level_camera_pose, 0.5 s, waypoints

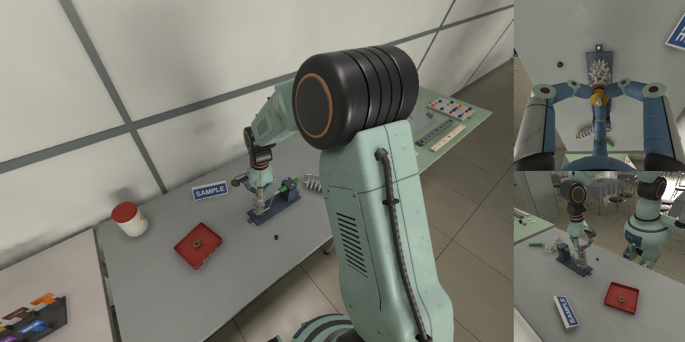R 8 605 460, 0 100 -1, -5 1 100, 20, tips 0 -18 132, 17 7 132, -14 10 132. Base. Camera 755, 0 73 69, 100 0 0
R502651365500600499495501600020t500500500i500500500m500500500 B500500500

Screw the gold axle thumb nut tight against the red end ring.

R502651365500600499550501586005t500506497i490501496m505489494
